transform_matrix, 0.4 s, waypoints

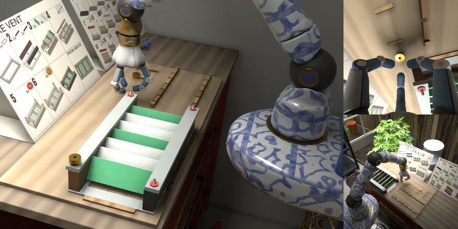R 552 -46 62, -1 0 -100, -69 72 0, 29, tips 0 -23 132, 20 11 132, -19 11 132. Camera 147 1092 707, 19 -84 -51, -96 -28 9
matrix: -0.723 -0.690 -0.005 0.552 -0.690 0.723 0.000 -0.046 0.004 0.003 -1.000 0.062; gripper: 0.029; thumb: 0.000 -0.023 0.132; index: 0.020 0.011 0.132; middle: -0.019 0.011 0.132

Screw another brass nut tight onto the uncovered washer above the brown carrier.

matrix: -0.707 -0.707 0.007 0.554 -0.707 0.707 -0.003 -0.048 -0.002 -0.007 -1.000 0.013; thumb: 0.000 -0.022 0.132
